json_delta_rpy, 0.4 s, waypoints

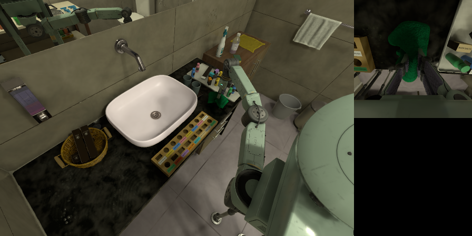R 580 -597 94, -1 0 -100, -1 -100 0, 16. Base. Camera 377 284 864, 32 -53 -78, -80 -59 7

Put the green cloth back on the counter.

{"arm": {"position": {"x": 0.5, "y": 0.1, "z": -45.8}, "rotation": {"roll": 0.0, "pitch": -0.2, "yaw": 0.1}, "grip": 0.07}, "base": {"forward": 0.0, "left": -0.1, "turn_left": 0.0}}
